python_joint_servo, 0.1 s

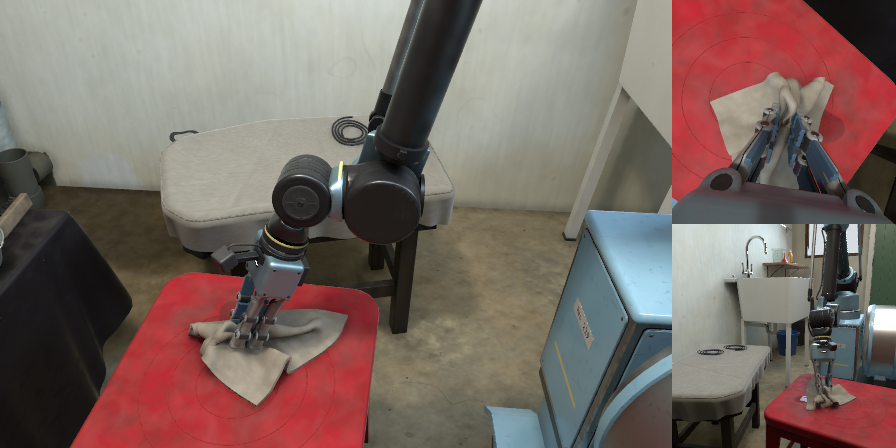R joints -91 53 166 9 69 156, 208 696 455, -16 36 -92, 92 39 0, 17. Camera -347 513 1084, 80 7 -60, 9 -100 0
arm.servo_j([-1.581, 0.927, 2.895, 0.152, 1.204, 2.719])
arm.gripper.move(0.017)

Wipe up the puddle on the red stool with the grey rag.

arm.servo_j([-1.547, 0.928, 2.885, 0.135, 1.217, 2.741])
arm.gripper.move(0.009)
